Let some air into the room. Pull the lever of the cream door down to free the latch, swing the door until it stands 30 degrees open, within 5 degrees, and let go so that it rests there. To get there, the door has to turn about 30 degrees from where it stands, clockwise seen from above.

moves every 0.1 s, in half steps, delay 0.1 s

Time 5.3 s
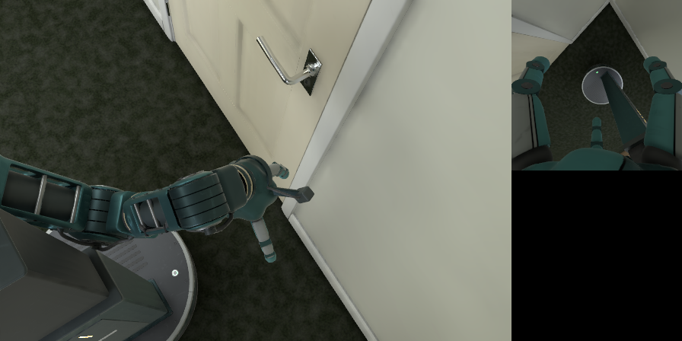C574 R508734297514599492436503423148t500416653i573542653m427542653e447728293

hold
R499502504498496499500t500506500i495497500m505497500
R500502513494488495500t500512500i490494500m510494500
R501506523489480491500t500511500i490494500m510494500
R501508531486474488500t500509500i491495500m509495500
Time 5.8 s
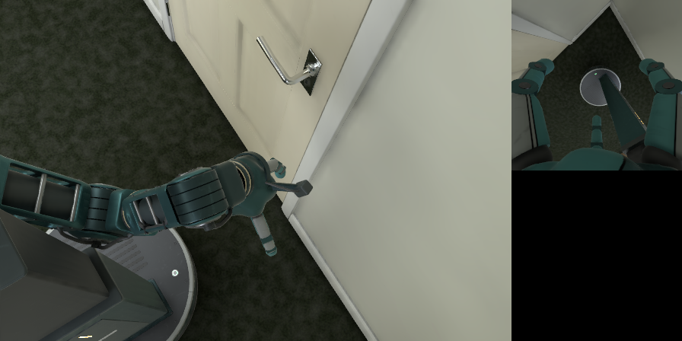C574 R508735299518598489443501418130t500426653i564537653m436537653e445729295

R502508533483472484500t500506500i491495500m509495500
R502508533483470484500t500505500i491495500m509495500
R502510533483468486500t500505500i491495500m509495500
R502510533483468486500t500507500i491495500m509495500
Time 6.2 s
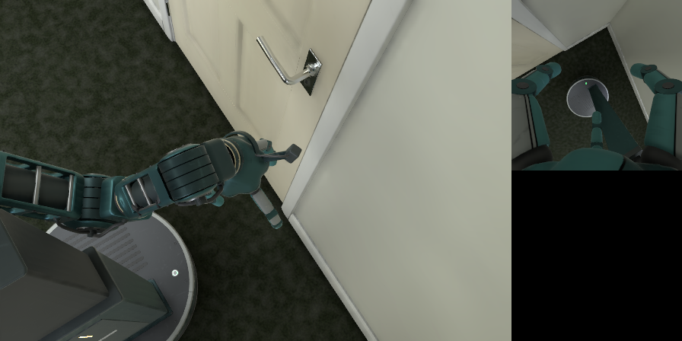C574 R509736306532593482462495407110t500433653i554531653m446531653e441732299

R502510533483470484500t500508500i490495500m509495500
R501510531483470484500t500508500i490494500m510494500
R501508531483470484500t500508500i490494500m510494500
R501508531483470486500t500508500i490494500m510494500
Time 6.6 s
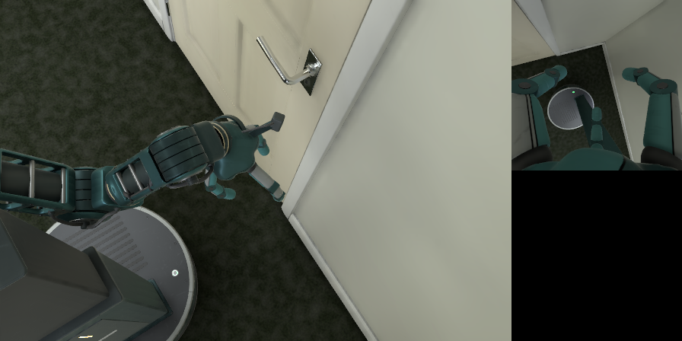C574 R510738313547586479483486403087t500443653i543525653m457525653e436735303

R502508533483470486500t500508500i490494500m510494500
R502510533485470484500t500508500i490494500m510494500
R501510531485470484500t500511500i495497500m505497500
R501508531483470486500t500512500i496498500m504497500
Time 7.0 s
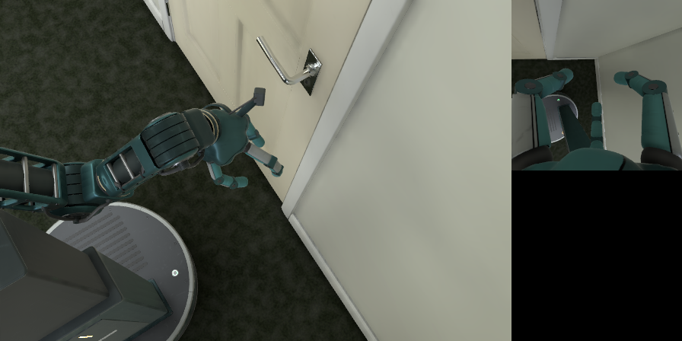C574 R511740320560577481502474403063t500453653i532518653m468518653e431738305

R501508531483470486500t500512500
R501508531483470484500t500504499i493496498m508496498
R501508531483470484500t500510496i484491494m516491494
R499508532483470484500t500504499i497498499m503498499
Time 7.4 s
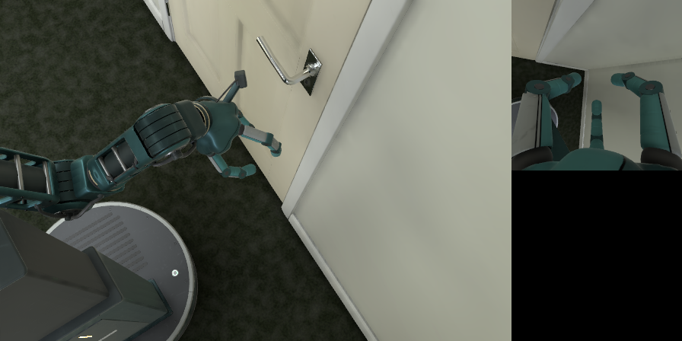C574 R511741327572568486520461410045t500464652i525514651m475514651e426740307

R500508534483468484500t500501500i505503501m495503501
R499510532483470484500t500497502i509505503
R499508532485470484500t500498501
R500508534485470484500
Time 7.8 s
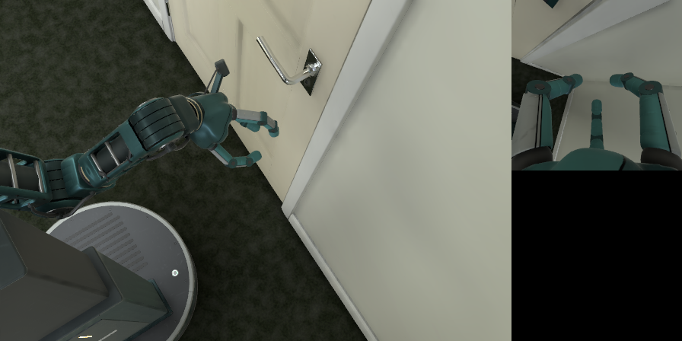C574 R512743334582558496534447422050t500465652i529517652m471517652e421741307

R500508534483470484500
R499508532483470484500
R497510532483470484500
R497508532483470484500
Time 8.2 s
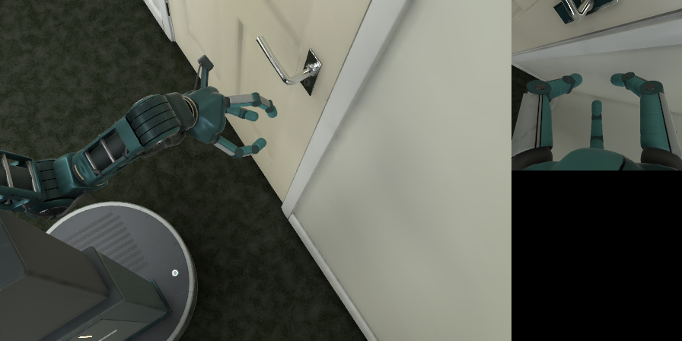C574 R512744341588548508542433439051t500465652i529517652m471517652e418742307

R497508532483470484500
R500508534483470484500
R498510534483470484500
R497508532483470484500
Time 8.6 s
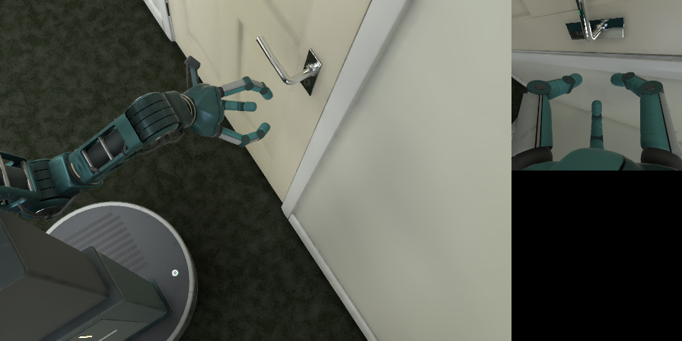C574 R511746349589539522545421458051t500465652i529517652m471517652e415743307

R497508532483470484500
R497510532483472484500
R497510532483472484500
R497508532483470484500
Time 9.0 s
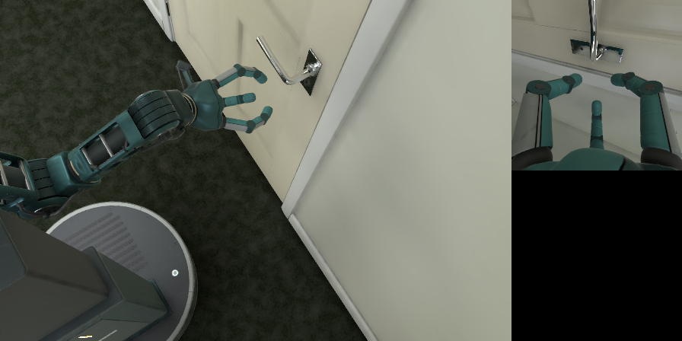C574 R511748356587533536542412479051t500465652i529517652m471517652e414743308

R497508532483470484500
R497508532482470482500
R499508532482470482500
R499508532483472484500
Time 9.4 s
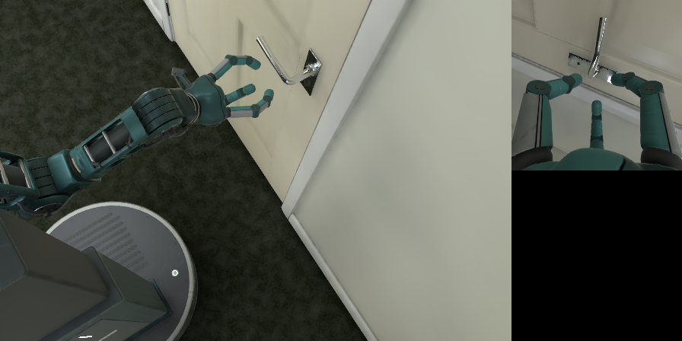C574 R510750364581528551533406499051t500465652i529517652m471517652e415743308

R501506529483474486500
R499506525485476486500
R501504518488480489500
R500504513491486492500
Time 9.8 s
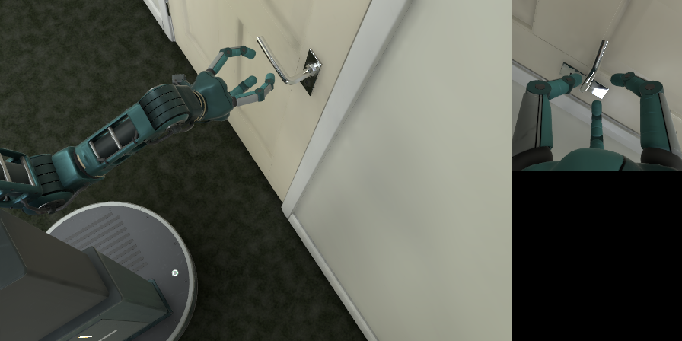C574 R510751370574527562522404515051t500465652i529517652m471517652e416742309

R500500506494492495500
R499500504497496497500
hold
hold
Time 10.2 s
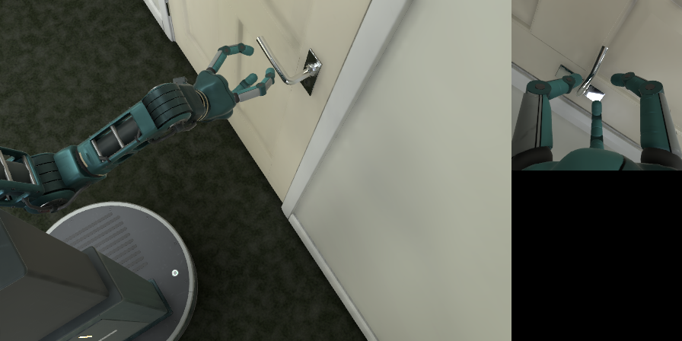C574 R510751371572526564519404518051t500465652i529517652m471517652e417742310

hold
R500500500
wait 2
R514506512
R529512525t500502500i498499500m502499500
R540514534i496498499m503498499
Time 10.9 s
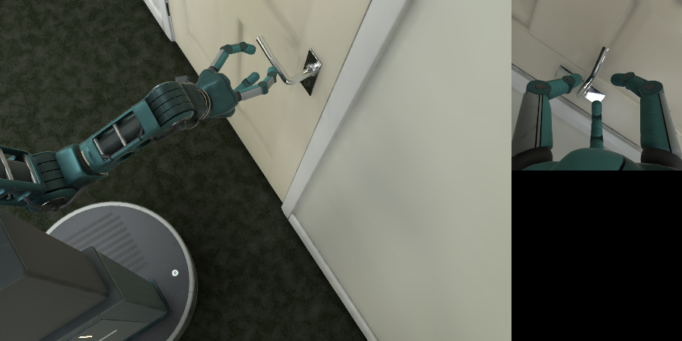C574 R513752373572526564519404518051t500466652i529517652m471517652e419741311

R543516539t500508498i489494497m510494497
R543516539t500504500i497498500m503498500
R540514534t500504500i498499501m502499501
R529512527t500502501i499499502m500500502
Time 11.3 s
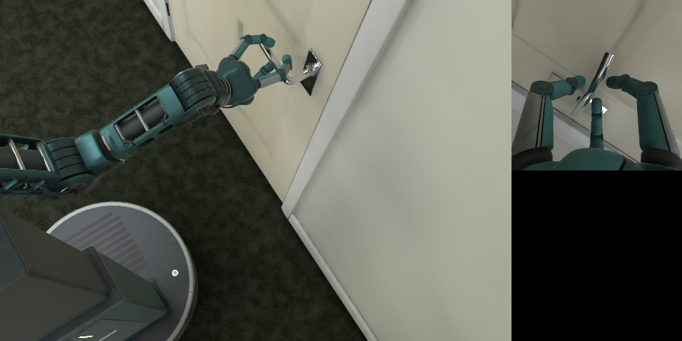C574 R522756381572526564519404518039t500471652i523513652m476514651e427737317

R520508519t500503501m502499501
R509504510t500502500i499500500m501499500
Rt500506498i491495496m508495497
Rt500502500i499500500m502499500
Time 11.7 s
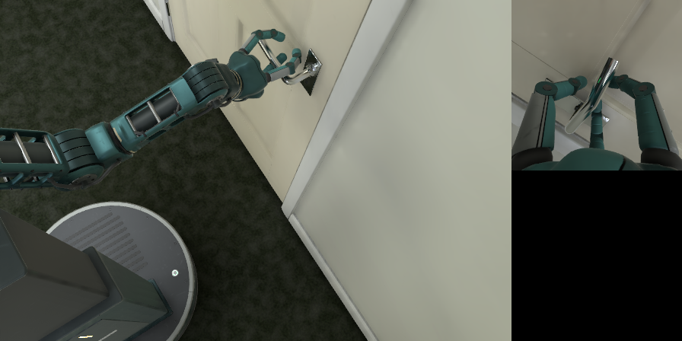C574 R525757384572526564519404518033t500475652i521512652m478513652e430736319

Rt500503499i495497498m504498499
Rt500499502i502501502m498501502
R502508499493500496500t500503501i498499501m502499501
R502516499484500490500t500503501i498499501m502499501
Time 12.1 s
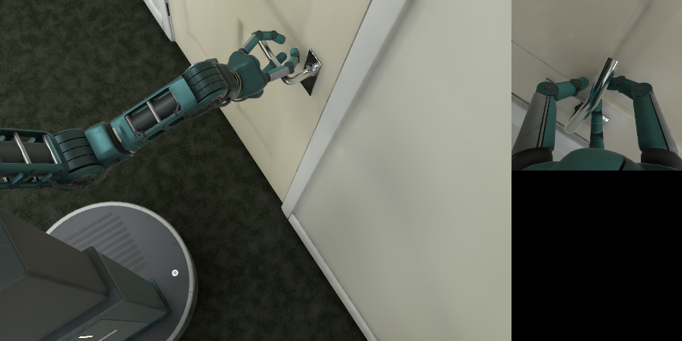C574 R525757384572527564518404520028t500477653i519511652m480512652e430736319

R501522498476500484500t500505500i496498500m504498500
R501526496474500483500t500502499i498499499m502499499
R501528496471500482500t500509496i490494495m510494495
R502534493469500482500t500514493i482489490m518490490
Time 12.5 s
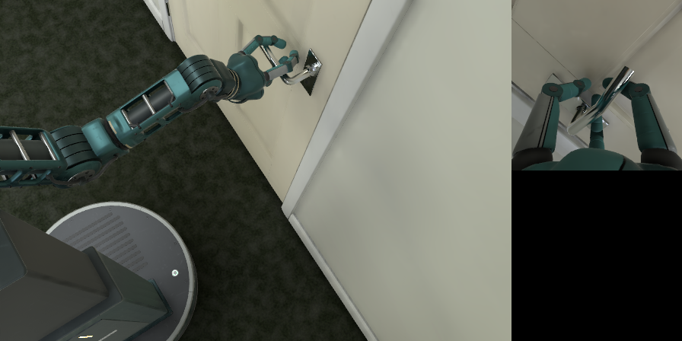C574 R526761383575529559506407537019t500482652i516509652m485509651e428736320

R503536491469500482500t500515493i480488489m518489490
R508534485469502482500t500509496m512493493
R509532481472502484500t500503499i492495496m504498498
R508528479474500485500t500491505i509505505m490506506
